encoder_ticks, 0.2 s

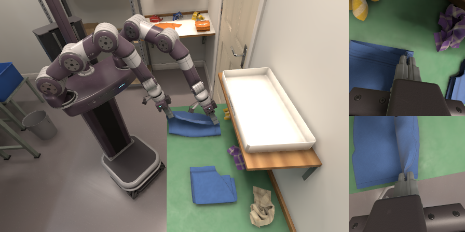R joints -52 56 -1 104 86 -11 -80, 394 173 890, 36 17 -92, 68 -72 13, 3. L joints 18 47 45 63 -43 -11 75, 587 327 837, 56 4 -83, 63 -67 39, 4. Torso joints 764. Base. Camera 932 -309 1653, -50 47 -73, 74 67 -7
1455,2689,2034,3236,3026,1928,1135,3,2249,2586,2558,2762,1560,1921,2904,4,764,0,0,2048

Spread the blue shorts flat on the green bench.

1420,2718,2054,3200,3003,1911,1189,0,2275,2598,2566,2765,1550,1875,2901,1,764,0,0,2048
